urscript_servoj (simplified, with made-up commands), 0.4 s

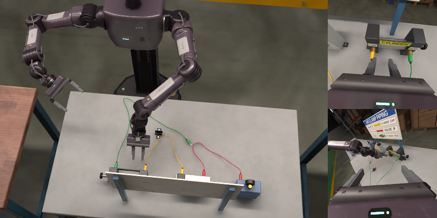R joints 3 75 13 113 -52 31 -92, 508 -247 324, 45 81 -39, 73 -58 -36, 110. L joints 98 17 -119 77 -45 -23 -30, 691 76 108, 65 0 -76, 0 -100 0, 34. Torso joints 783. Base. Camera 1311 287 1954, -44 -5 -90, -10 99 -1
right: servoj([0.0501, 1.3164, 0.2219, 1.9683, -0.9125, 0.5388, -1.5987])
right: rq_move(0)
left: servoj([1.7027, 0.2961, -2.0856, 1.3509, -0.7823, -0.4030, -0.5301])
left: rq_move(175)
set_torso([0.783])
set_base([0.000, 0.000, 0.0000])

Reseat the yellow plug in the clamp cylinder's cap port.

right: servoj([0.0464, 1.3150, 0.2234, 1.9658, -0.9130, 0.5395, -1.6027])
left: servoj([1.7198, 0.3905, -2.1151, 1.3996, -0.7379, -0.3842, -0.5807])
set_base([0.000, 0.000, -0.0003])
